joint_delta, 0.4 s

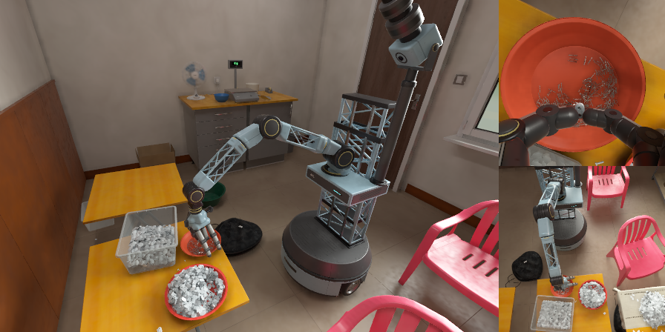R joints 10 62 15 68 -12 53 -105, 899 -12 45, -2 5 -100, -35 94 6, 4, tips 0 -17 158, 30 113 166, 0 11 160, -30 113 166. Torso joints 282. Camera 1100 892 923, -41 -79 -45, -89 45 3

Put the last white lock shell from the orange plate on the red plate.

R486434513567520437555496t500503499i500489507m500495497r500489507
